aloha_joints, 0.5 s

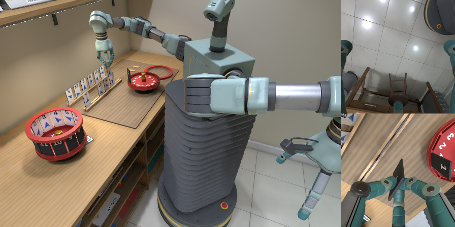R joints 105 75 -88 101 -138 142 8, 400 -473 221, -6 -3 -100, -81 59 3, 0, tips 0 -10 146, 5 4 145, -6 5 145. L joints 116 22 59 103 -72 -129 2, 164 587 339, 0 0 -100, 0 -100 0, 142, tips 0 82 147, 71 -41 147, -71 -41 147. Torso joints 320. Base. Camera 587 713 759, -36 -71 -61, -90 43 3
[2.018, 0.389, 1.035, 1.793, -1.250, -2.257, 0.030, 1.00, 0.000, 0.082, 0.147, 0.071, -0.041, 0.147, -0.071, -0.041, 0.147, 1.836, 1.305, -1.530, 1.766, -2.409, 2.473, 0.143, 0.00, 0.000, -0.010, 0.146, 0.005, 0.004, 0.145, -0.006, 0.005, 0.145, 0.320, 0.000, 0.000, 0.000]

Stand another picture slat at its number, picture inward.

[2.016, 0.387, 1.037, 1.791, -1.250, -2.256, 0.034, 1.00, 0.000, 0.082, 0.147, 0.071, -0.041, 0.147, -0.071, -0.041, 0.147, 1.883, 1.558, -1.614, 1.964, -2.516, 2.585, -0.158, 0.03, 0.000, 0.006, 0.137, -0.012, -0.007, 0.132, 0.011, -0.006, 0.133, 0.320, 0.000, 0.000, 0.000]
